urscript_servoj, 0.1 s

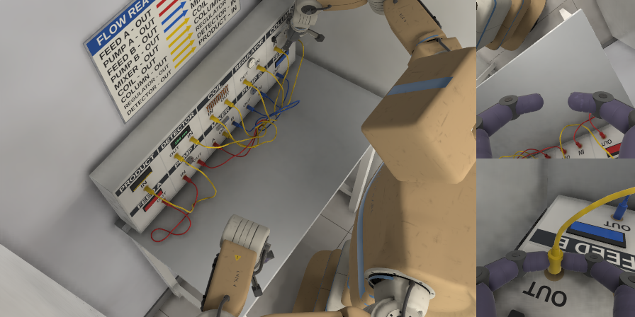R joints 95 56 -120 67 -57 -13 25, 471 -611 169, 26 -37 -89, 25 92 -31, 7, tips 0 -13 129, 0 11 130. L joints 103 32 -102 125 -73 0 43, 334 180 232, 9 -11 -99, 77 64 0, 22, tips 0 20 130, 0 -19 131. Torso joints 661. Base. Camera 134 492 1390, 25 -44 -86, -93 -35 -9
servoj([1.6630, 0.9826, -2.0939, 1.1732, -0.9900, -0.2210, 0.4329]) # right
rq_move(240) # right
set_thumb([0.000, -0.013, 0.129]) # right
set_index([0.000, 0.011, 0.130]) # right
servoj([1.8029, 0.5503, -1.7852, 2.1757, -1.2809, 0.0078, 0.7469]) # left
rq_move(211) # left
set_thumb([0.000, 0.020, 0.130]) # left
set_index([0.000, -0.019, 0.131]) # left
set_torso([0.661])
set_base([0.000, 0.000, 0.0000])

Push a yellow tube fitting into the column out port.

servoj([1.6571, 0.9693, -2.0926, 1.1500, -0.9833, -0.2129, 0.4289]) # right
rq_move(255) # right
set_thumb([0.000, 0.005, 0.117]) # right
set_index([0.000, -0.017, 0.107]) # right
servoj([1.8025, 0.5499, -1.7854, 2.1749, -1.2807, 0.0076, 0.7463]) # left
rq_move(210) # left
set_base([0.000, 0.000, 0.0001])
